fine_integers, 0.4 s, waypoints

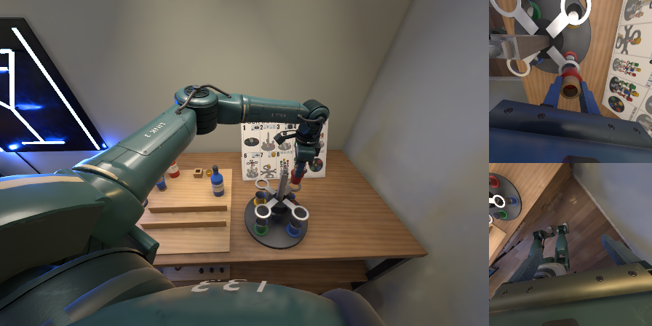R 310 -278 460, 0 0 -100, 0 -100 0, 110. L 563 91 206, 1 -1 -100, 95 32 1, 31. Base. Head 30 40. Camera 103 42 596, 66 38 -64, 50 -87 0
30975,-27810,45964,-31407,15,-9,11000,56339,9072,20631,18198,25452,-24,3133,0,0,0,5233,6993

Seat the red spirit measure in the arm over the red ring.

30980,-27800,45961,-31409,14,-7,11000,56096,9168,18563,18204,25462,-20,2624,-3,-6,-2,5066,6938
